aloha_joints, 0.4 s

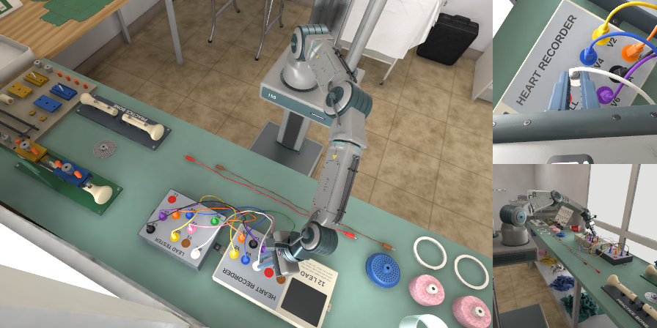R joints -38 72 -32 50 -2 54 81, 761 197 112, 33 -43 -84, -79 -62 1, 12. Torso joints 563. Base. Camera 951 207 958, -46 -21 -86, -49 87 5
[-0.656, 1.259, -0.563, 0.879, -0.037, 0.951, 1.414, 0.11, 0.563, 0.000, 0.000, 0.000]

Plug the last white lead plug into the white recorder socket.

[-0.652, 1.286, -0.561, 0.866, -0.034, 0.940, 1.424, 0.00, 0.563, 0.000, 0.000, 0.000]
